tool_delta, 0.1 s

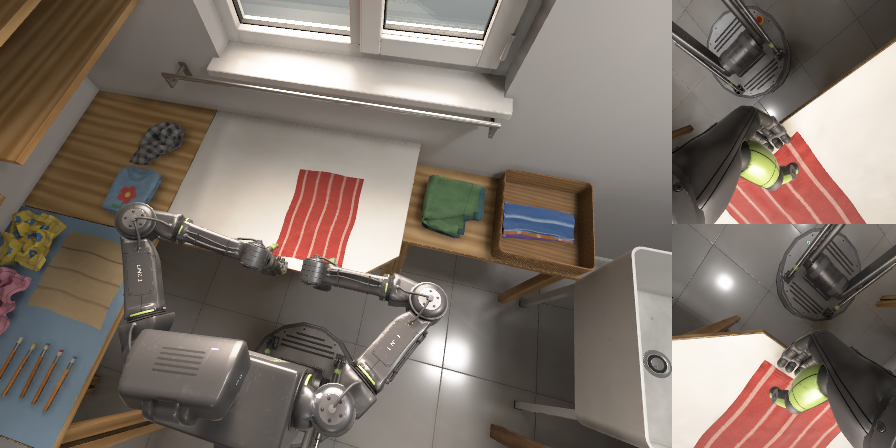R -85 1050 292, 18 66 72, -18 75 -64, 30, tips 15 24 124, 21 69 126, 4 70 125, -13 69 122, -28 72 109. L -275 1049 344, 19 67 72, 17 -74 65, 30, tips 15 -24 124, 21 -69 125, 4 -69 126, -12 -69 121, -28 -72 109. Base. Camera 1887, -6 92 39, 100 7 0

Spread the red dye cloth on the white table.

R500507492500500500499t500500500i500500500m500500500r500500500l500500500 L499493492500500500499t500501500i500499500m500500500r500499500l500500500
